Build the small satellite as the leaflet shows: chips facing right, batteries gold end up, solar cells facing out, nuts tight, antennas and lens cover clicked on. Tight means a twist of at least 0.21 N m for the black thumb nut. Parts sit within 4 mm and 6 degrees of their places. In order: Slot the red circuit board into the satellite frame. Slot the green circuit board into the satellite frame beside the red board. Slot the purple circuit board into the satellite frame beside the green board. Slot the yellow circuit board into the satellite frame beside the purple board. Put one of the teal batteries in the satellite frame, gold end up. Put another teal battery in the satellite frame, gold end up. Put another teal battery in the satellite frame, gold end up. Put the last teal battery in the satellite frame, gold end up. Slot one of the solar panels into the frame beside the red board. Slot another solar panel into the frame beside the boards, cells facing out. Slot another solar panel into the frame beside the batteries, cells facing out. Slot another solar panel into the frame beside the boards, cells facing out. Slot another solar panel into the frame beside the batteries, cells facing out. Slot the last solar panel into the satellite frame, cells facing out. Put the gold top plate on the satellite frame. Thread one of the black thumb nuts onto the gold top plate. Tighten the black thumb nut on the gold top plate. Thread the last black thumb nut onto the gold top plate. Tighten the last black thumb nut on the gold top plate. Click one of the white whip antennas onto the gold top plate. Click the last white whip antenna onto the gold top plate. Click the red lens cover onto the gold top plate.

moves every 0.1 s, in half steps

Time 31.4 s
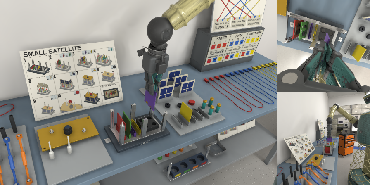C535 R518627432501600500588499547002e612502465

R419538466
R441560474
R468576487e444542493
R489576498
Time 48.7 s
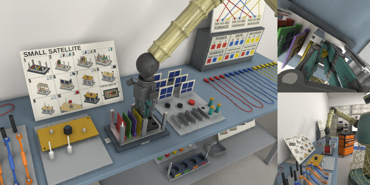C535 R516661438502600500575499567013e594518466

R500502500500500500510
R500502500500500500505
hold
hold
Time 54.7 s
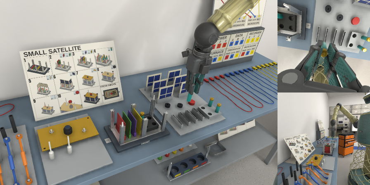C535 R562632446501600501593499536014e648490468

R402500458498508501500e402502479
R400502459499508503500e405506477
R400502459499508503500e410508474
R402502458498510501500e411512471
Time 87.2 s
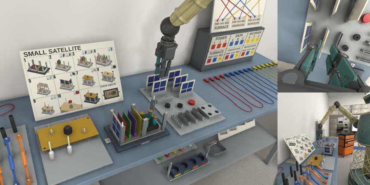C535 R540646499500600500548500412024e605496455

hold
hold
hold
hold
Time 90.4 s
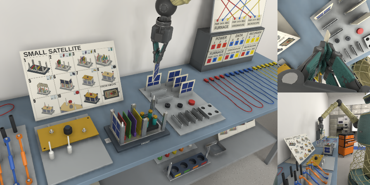C535 R529620484501600500594499467002e617487452

R464500447498428501500
R464498447498428501500
R464500447500428500500e496522524
R464500447500428500500
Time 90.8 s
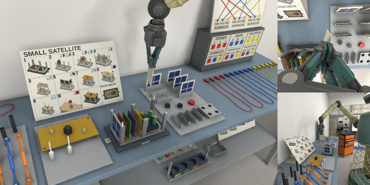C535 R521620472501600500598499522002e617491456

R465500449498428501500
R465500449498428501500
R463498450501428502500e487526520
R462500448501428502500e484528520
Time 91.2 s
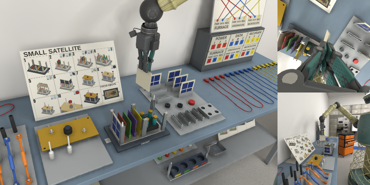C535 R513620461500600500571499570002e614496461

R464500447500428500500e480530517
R465500449498428501500
R465498449498428501500
R465500449500428500500
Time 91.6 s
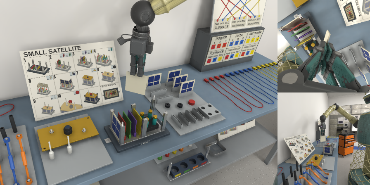C535 R505620450500600500523500597002e609502463

R464502447500428500500e469532508
R464506447500428500500e469536510
R467512452500432500500e467536507
R474524462498448501500
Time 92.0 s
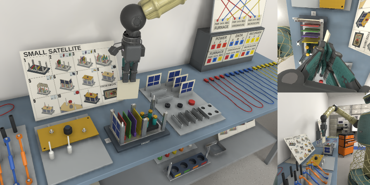C535 R498621439501600500469500595002e601509465

R481530474498464501500
R492520488501482502500
R498506497
R502498499500500500500
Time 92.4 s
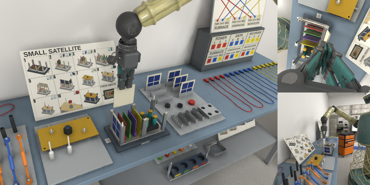C535 R495626436500600500453500588002e598513465

hold
R499502498
R498510497
R497518495
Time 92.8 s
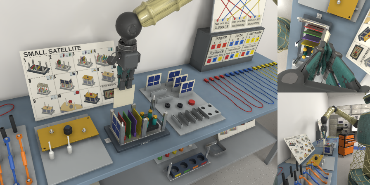C535 R495626435501600500453500588002e597513465

R498520497502500499500
R497516499
R500508500
hold
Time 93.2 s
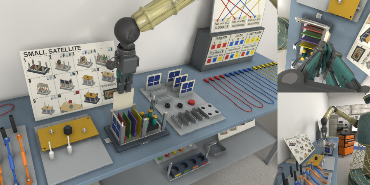C535 R494630435501600501453500588002e595514464

hold
hold
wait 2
R499500498
hold
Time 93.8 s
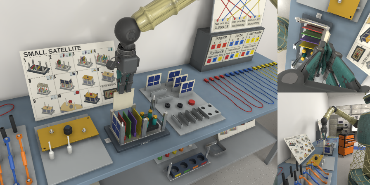C535 R495630435501600501453500588002e595514464

hold
hold
R502522499
R502546499e486526509
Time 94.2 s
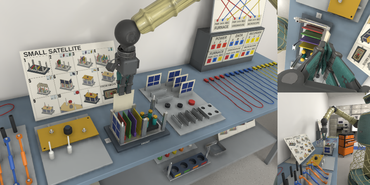C535 R495633435501600501453500588002e594515464

R500562500
R500566500
R500560500
R499552498
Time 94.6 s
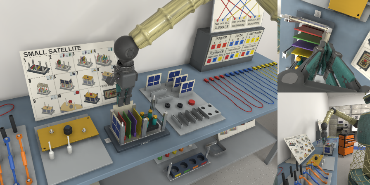C535 R495647435501600501453500588002e590522465

R500540500
R502528499e493520507
R502512499e498514508
Re498504501
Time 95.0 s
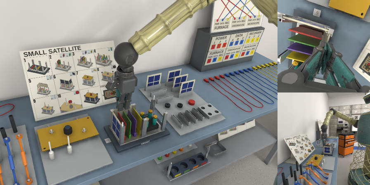C535 R495652435501600501453500588002e588525466

hold
hold
R500504500500500500510
R500504500500500500506
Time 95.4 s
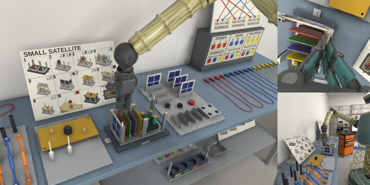C535 R494652435501600501453499588015e587525465

hold
hold
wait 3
R501504497
R502500499
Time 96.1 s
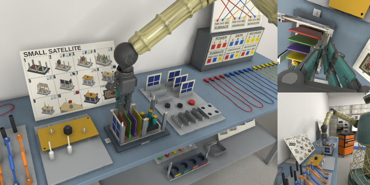C535 R494652435501600501453500588011e588525465

R503476505499506498500
R508452512500516500500
R515452531501538502500
R527470549500558500500e535468506
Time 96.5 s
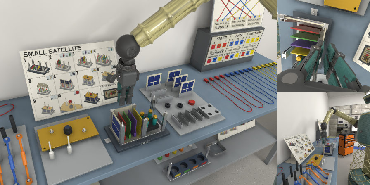C535 R496645438501600501467499594012e592519465

R529486560500568500500e534474509
R530496562500570500512
R530498559500570500500
R529498557500570500500
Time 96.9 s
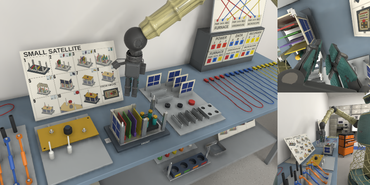C535 R502643450501600500513500599021e598514466

R529498560500570500500e522480500
R529500560500570500500e520484502
R530500562500570500500e517482496
R529500560502570499500e515480493
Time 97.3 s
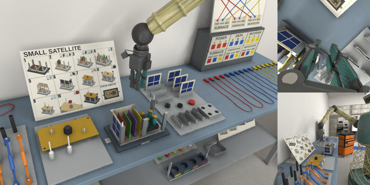C535 R510643465500600500567500574024e603509466

R529498557502568499500
R529500557500568500500
R529498560500570500500
R529498560500570500500e507486493
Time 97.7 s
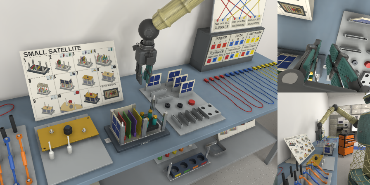C535 R516643478500600500596500529024e605505464

R529500560502570499500e507490496
R530500559502570499500
R530500559500568500500
R528498558500568500500
